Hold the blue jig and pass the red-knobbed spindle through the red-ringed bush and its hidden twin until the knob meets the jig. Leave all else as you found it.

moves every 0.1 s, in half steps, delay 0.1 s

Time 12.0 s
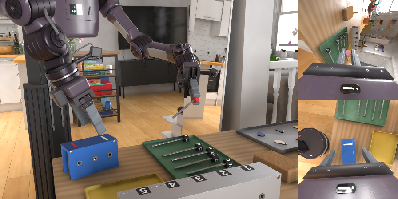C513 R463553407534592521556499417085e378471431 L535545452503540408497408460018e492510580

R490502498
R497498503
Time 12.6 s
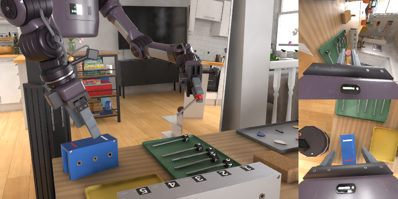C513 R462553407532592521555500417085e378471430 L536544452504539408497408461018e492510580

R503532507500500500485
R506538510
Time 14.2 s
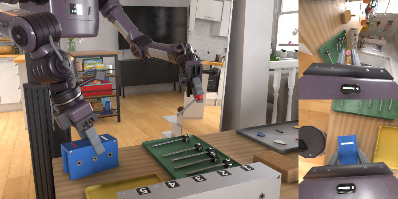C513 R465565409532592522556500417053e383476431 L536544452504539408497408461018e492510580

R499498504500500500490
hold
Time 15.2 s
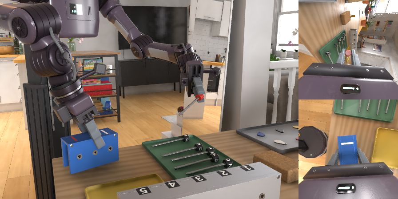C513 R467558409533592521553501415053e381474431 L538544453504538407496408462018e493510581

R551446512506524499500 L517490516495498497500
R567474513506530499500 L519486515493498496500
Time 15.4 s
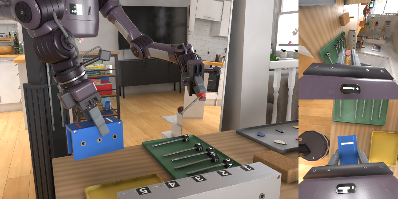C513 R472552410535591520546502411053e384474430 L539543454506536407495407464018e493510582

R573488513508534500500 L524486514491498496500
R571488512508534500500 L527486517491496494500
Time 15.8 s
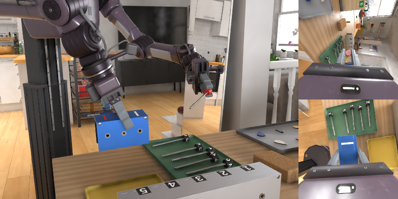C513 R488550412539590516521508403053e393478431 L546540457509529405492405470018e494511584

R569486514506534499500 L526482520491496494500
R571486514506534499500 L525484518491498494500
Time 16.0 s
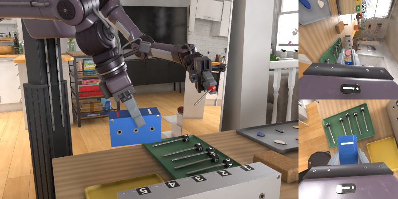C513 R496549413541590513508511401053e399479432 L549538459512526404490404473018e494511586

R569488514508534500500 L522488513491498496500
R569486512508534500500 L519488508493496496500
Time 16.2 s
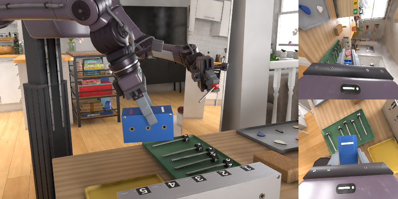C513 R504548415543590511495514401053e405480433 L551537461512523403488404476018e495510586

R569486512506534499500 L508492502495498497500
R569486514506534499500 L497496495497500497500
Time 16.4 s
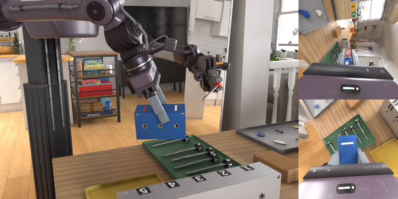C513 R512547415544589507481517403053e411481435 L553537461514521403487403477018e495510586

R566488515508534500500 L491498494
R567486513508534500500 L489500493
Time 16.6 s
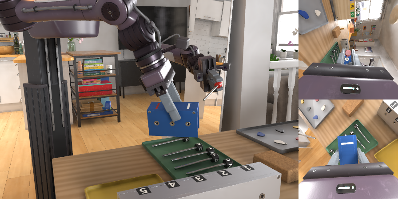C513 R520547417545589504469520407053e418481438 L552537459514520403486403478018e494510585

R567486513506532499500 L491502494
R562488515506530499500 L493500496
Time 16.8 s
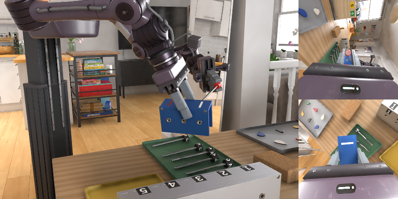C513 R528546418545589501457523413053e425480441 L551537458514520403487403478018e494510584

R552488514504526499500 L493498496
R538488513504520499500 L493500496
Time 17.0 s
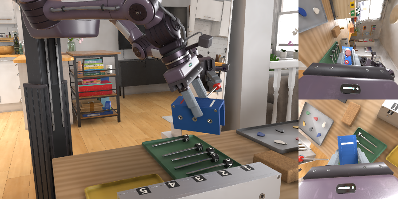C513 R535545419545589499448525418053e432479444 L551537457514520403487403478018e494510584

R525488516502512499500 L492498498
R516486518 L492498498
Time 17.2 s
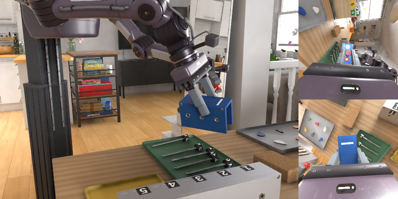C513 R538544420545589497444526421053e435478446 L551538457514520403487403478018e494510584

R507490516
hold
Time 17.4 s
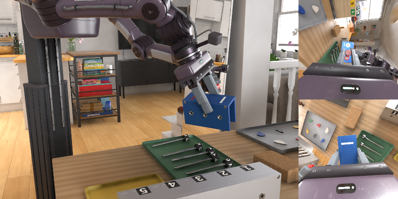C513 R539544422545589497444526421053e436478446 L550538456514520403486403478018e494510583

hold
hold
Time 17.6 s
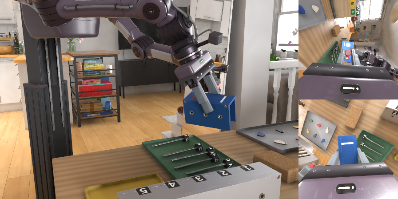C513 R539544422545589497444526421053e436478446 L550538456514520403487403478018e494510583

hold
hold
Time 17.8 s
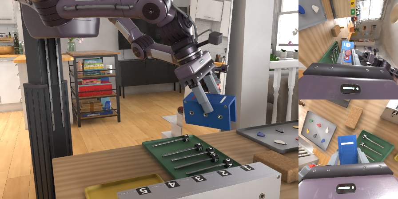C513 R539544422545589497444526421053e436478446 L550538456514520403487403478018e494510583

R495494505
hold
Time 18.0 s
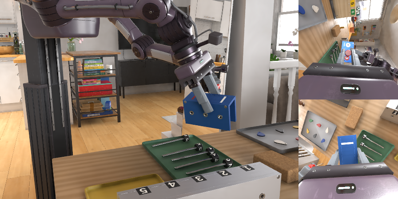C513 R539544422545589497444526421053e436478446 L550538456514520403487403478018e494510583

R495494505
hold
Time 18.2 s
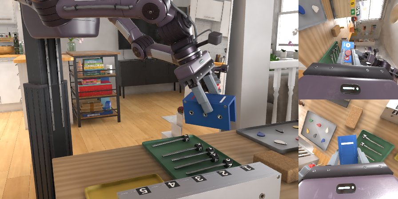C513 R539544422545589497444526421053e435478446 L550538456514520403486403478018e494510583

hold
L493498503498498500500
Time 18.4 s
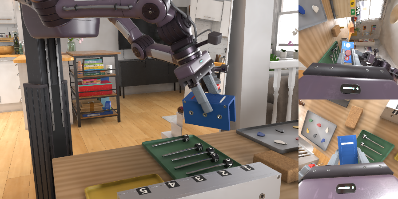C513 R539544422545589497444526421053e435478446 L550538456514520403486403478018e494510583

L489498502498496500500
L488498497
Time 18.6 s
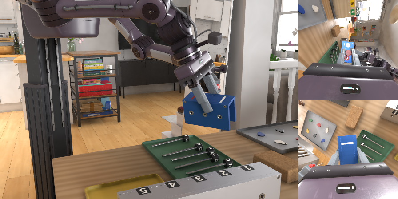C513 R539544422545589497444526421053e435478446 L549538456515520403487403478018e492512584

L491498496
L493500496
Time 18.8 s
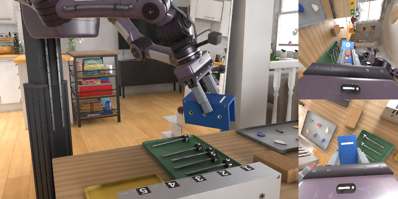C513 R539544422545589497444526421053e435478446 L548538455516520403487403478018e492512583

L493500496
L496498499
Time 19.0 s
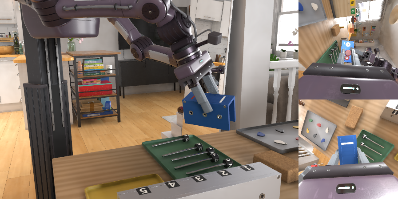C513 R539544422545589497444526421053e435478446 L548538455516520403487403478018e492512583

hold
hold
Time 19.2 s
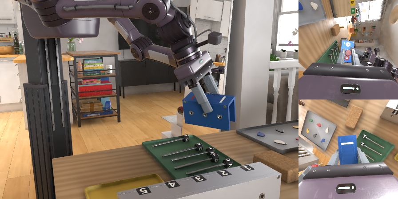C513 R539544422545589497444526421053e435478446 L548538454516520403487403478018e492512582

hold
L490500491
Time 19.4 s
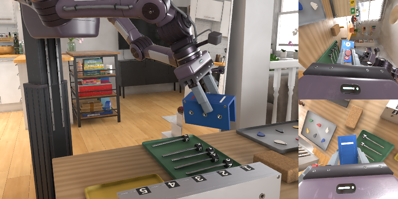C513 R539544422545589497444526421053e435478446 L548538454516520403487403478018e492512582

L482504479
L479506475
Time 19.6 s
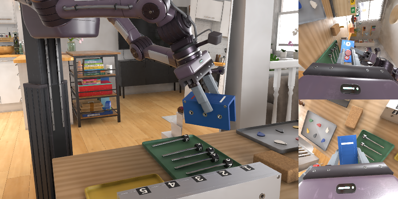C513 R539544422545589497444526421053e435478446 L546539452515520403487403478018e491511580

L479506477
L482504481
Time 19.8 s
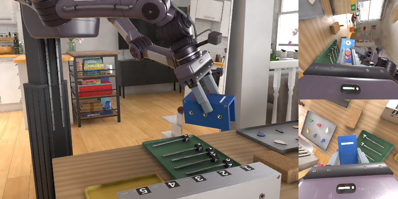C513 R539544422545589497444526421053e435478446 L544540449515520403487403478018e490511578

L484502488
L488502491
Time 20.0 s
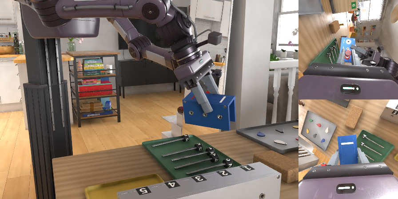C513 R539544422545589497444526421053e435478446 L542541447515520403487403478018e490511577

L490502491
hold
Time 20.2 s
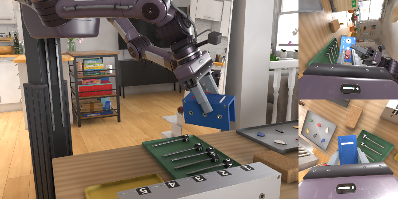C513 R539544422545589497444526421053e435478446 L542541445515519403487403478018e489511575

hold
L497496503
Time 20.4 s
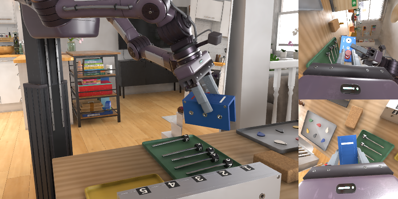C513 R539544422545589497444526421053e435478446 L541542445515520403487403478018e489511575

hold
hold
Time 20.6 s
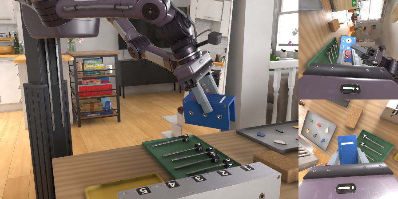C513 R539544422545589497444526421053e435478446 L541541445516520403487403478018e489511575

hold
L489500493
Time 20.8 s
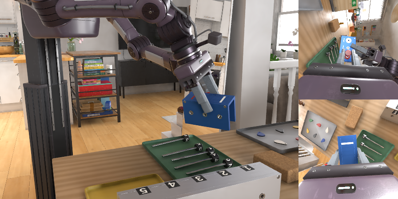C513 R539544422545589497444526421053e435478446 L541541445516520403487403478018e489511575

L482504481
L479506475
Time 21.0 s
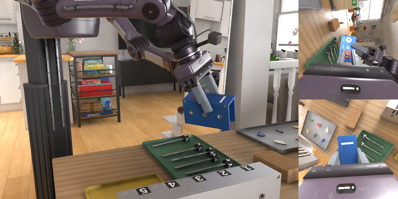C513 R539544422545589497444526421053e435478446 L540542443515520403487403478018e488511573

L477506474
L480504479
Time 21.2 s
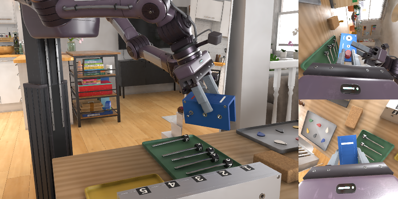C513 R539544422545589497444526421053e435478446 L537543439515519403487403478018e487510570

L485502486
L488500491
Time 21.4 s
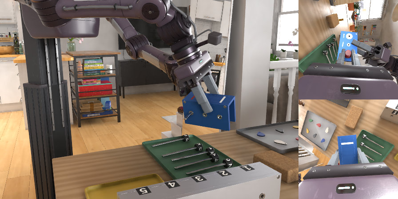C513 R539544422545589497444526421053e435478446 L536544437516520403487403478018e487509568

L491500494
L494498499
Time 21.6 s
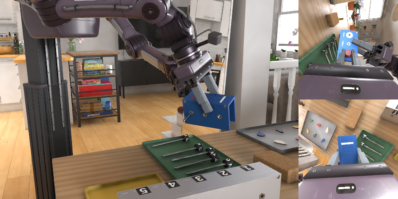C513 R539544422545589497444526421053e435478446 L535544436516519403487403478018e486509567

hold
hold
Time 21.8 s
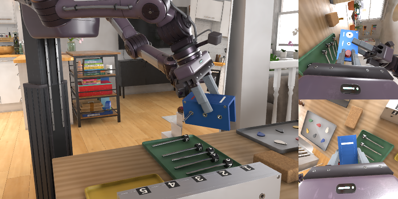C513 R539544421545589497444526421053e435478446 L535545436516520403487403478018e486509567

hold
L497496503500500500515
